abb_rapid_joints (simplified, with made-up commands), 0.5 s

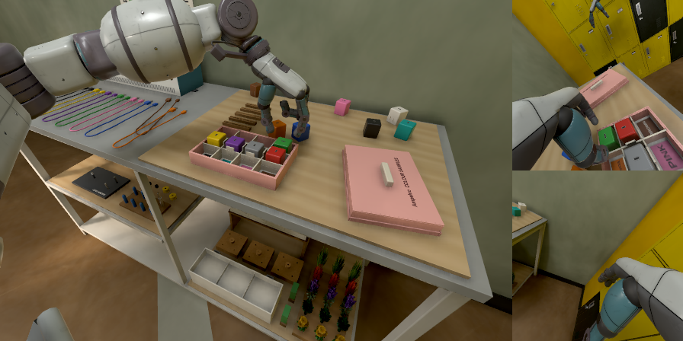R joints 43 98 18 109 93 -76 22, 635 -538 248, 0 0 -100, 100 0 0, 119, tips 21 -14 152, 30 130 154, 6 130 155. L joints 129 73 -82 105 117 -68 -40, 686 334 94, 2 -4 -100, -36 93 -4, 29, tips 21 -24 153, 22 -92 154, 9 -54 89. Torso joints 268. Base. Head 40 39. Camera 247 55 377, 59 50 -63, 64 -77 0
T_ROB_R: MoveAbsJ [43.4,98.1,18.0,108.6,92.7,-75.9,21.5], v10, fine, tool0;
T_ROB_R: g_MoveTo 119.0;
T_ROB_R: Set_thumb [21.3,-13.6,151.9];
T_ROB_R: Set_index [30.0,129.6,153.6];
T_ROB_R: Set_middle [5.7,130.3,154.5];
T_ROB_L: MoveAbsJ [128.7,73.2,-81.8,105.2,117.3,-68.1,-39.7], v10, fine, tool0;
T_ROB_L: g_MoveTo 29.1;
T_ROB_L: Set_thumb [21.1,-23.9,153.0];
T_ROB_L: Set_index [21.7,-92.4,154.2];
T_ROB_L: Set_middle [8.5,-54.5,88.7];
Set_torso [268.1];
Set_base [0.0,0.0,0.0];
Set_head [40.0,39.0];

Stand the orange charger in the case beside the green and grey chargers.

T_ROB_R: MoveAbsJ [43.5,98.0,17.9,108.6,92.6,-76.0,21.5], v10, fine, tool0;
T_ROB_L: MoveAbsJ [132.7,75.1,-83.9,106.6,105.6,-63.1,-17.2], v100, fine, tool0;
T_ROB_L: g_MoveTo 30.9;
T_ROB_L: Set_thumb [21.2,-22.2,153.0];
T_ROB_L: Set_index [21.3,-92.9,154.0];
T_ROB_L: Set_middle [8.1,-54.6,92.2];
Set_base [-0.1,0.0,0.0];
Set_head [39.9,39.1];
